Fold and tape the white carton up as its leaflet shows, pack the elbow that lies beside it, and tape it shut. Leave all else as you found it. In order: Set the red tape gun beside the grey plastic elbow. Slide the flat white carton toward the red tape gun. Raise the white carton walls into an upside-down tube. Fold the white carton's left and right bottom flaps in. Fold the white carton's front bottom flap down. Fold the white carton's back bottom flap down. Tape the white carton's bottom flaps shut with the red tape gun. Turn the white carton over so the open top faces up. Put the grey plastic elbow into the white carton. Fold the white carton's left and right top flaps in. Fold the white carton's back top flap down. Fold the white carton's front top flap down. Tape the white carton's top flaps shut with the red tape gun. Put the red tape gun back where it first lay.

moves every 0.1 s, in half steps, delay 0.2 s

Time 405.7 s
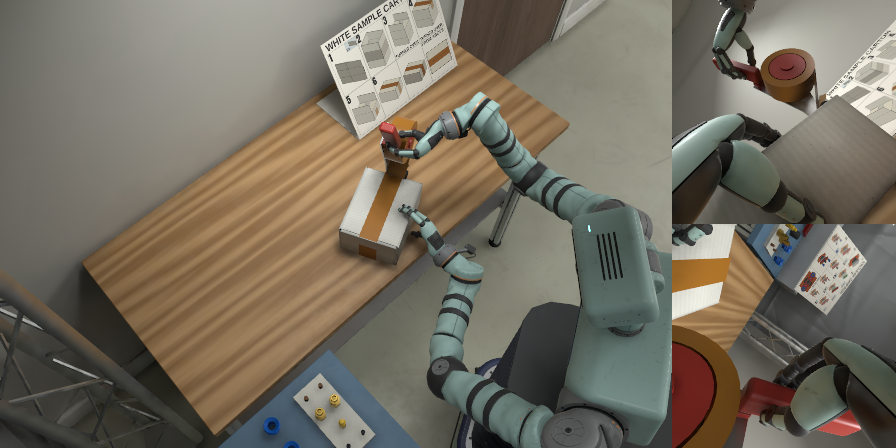C560 R526779463411527537463505407018t510520605i518547605m501553606e615821464 L538838445439545565531589467078t513506605i518415605m504415605e552822339

R485500465504500499500
R485506465507500497500 Lm500511500
R487508468507500497500
R487508468507500497500e482504487
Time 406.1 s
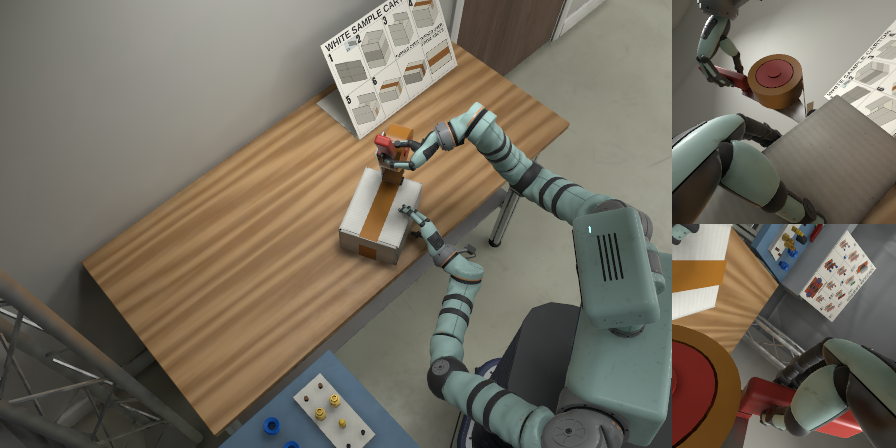C560 R523779456412527539463512408018t510520605i518547605m501553606e612820464 L538838445439545565531589467078t513506605i518415605m504415605e552822339

R487510466507500495500e480504487
R485510465507500495500
R485508465507500497500
R487508466507500497500
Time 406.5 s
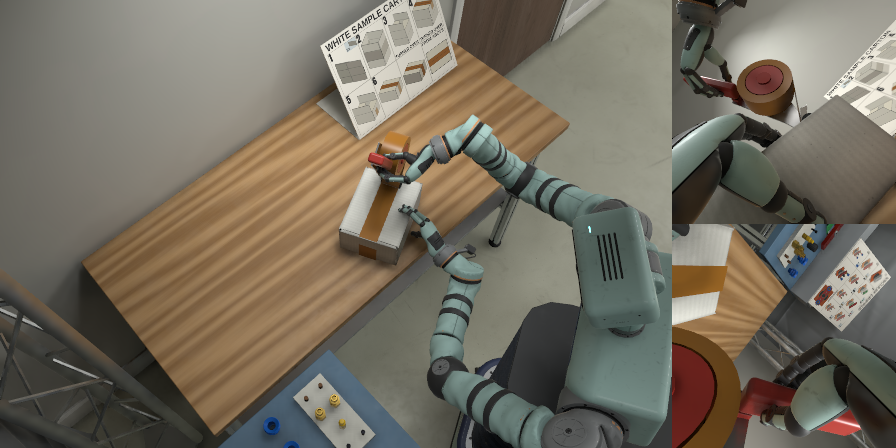C560 R520781449413527541464521409018t510520605i518547605m501553606e609819462 L538838445439545565531589467078t513506605i518415605m503415605e552822339

R487508466507498497500
R484506459505498497500
R483504453504500499500e471504477
R482504449502500498500
